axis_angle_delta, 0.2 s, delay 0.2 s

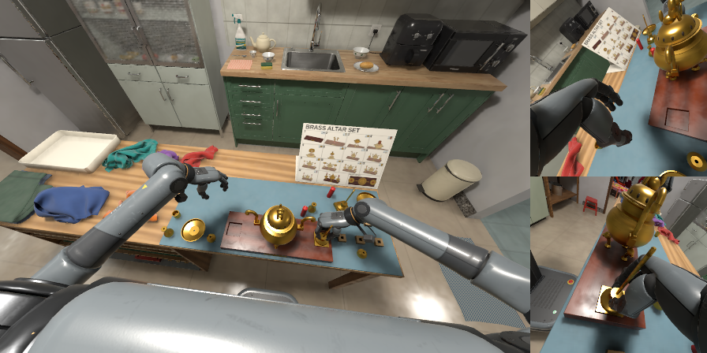R 383 -193 72, -24 6 -97, 24 97 0, 6, tips 17 29 123, 25 58 124, 6 45 64, -14 43 56. L 455 233 214, 0 1 -100, -70 71 0, 52, tips 17 -12 123, 27 -81 125, 6 -81 125, -13 -40 66. Base. Camera 124 8 772, 60 7 -80, 11 -99 0

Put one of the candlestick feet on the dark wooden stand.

right position: 0.0 0.0 -0.1; rotation: -0.99 -0.06 -0.08 0.1; gripper: 1.1; thumb: 0.0 -0.3 0.0; index: 0.0 0.4 0.0; middle: 0.0 0.0 0.0; ring: 0.0 0.0 0.0
left position: 0.0 0.0 0.0; gripper: 5.2; thumb: 0.0 0.0 0.0; index: 0.0 0.0 0.0; middle: 0.0 0.0 0.0; ring: 0.0 0.0 -0.1
base: 0.0 0.0 0.0
